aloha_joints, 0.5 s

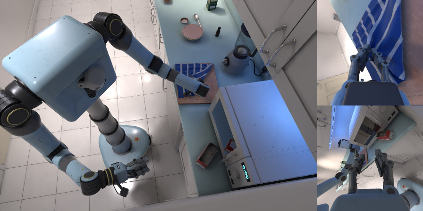R joints 2 9 121 -118 74 13, 453 -90 312, 48 80 -36, 29 -53 -79, 30. L joints 18 22 60 -20 -110 63, 316 557 66, -57 52 -63, 74 0 -67, 4. Torso joints 697. Camera 592 -163 1147, -28 36 -89, 81 59 -2
[0.317, 0.381, 1.040, -0.352, -1.921, 1.096, 0.03, 0.031, 0.156, 2.111, -2.060, 1.296, 0.232, 0.29, 0.697]

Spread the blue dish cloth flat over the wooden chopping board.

[0.257, 0.399, 1.171, -0.320, -1.894, 1.075, 0.06, 0.030, 0.157, 2.113, -2.061, 1.296, 0.233, 0.29, 0.697]
